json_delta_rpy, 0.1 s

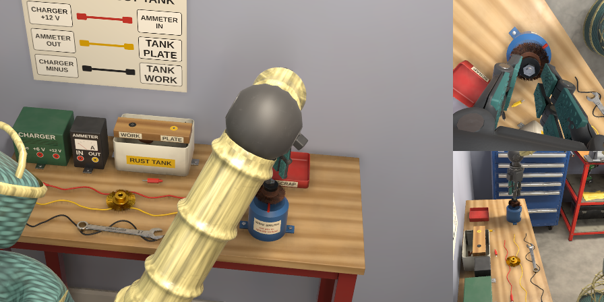R 684 -389 972, 1 1 -100, -63 78 0, 30. Camera -654 -541 2111, 76 15 -63, 22 -98 3

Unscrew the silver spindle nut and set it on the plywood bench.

{"arm": {"position": {"x": -0.9, "y": 0.1, "z": -0.8}, "rotation": {"roll": -0.3, "pitch": 0.3, "yaw": -0.7}, "grip": 0.24}}
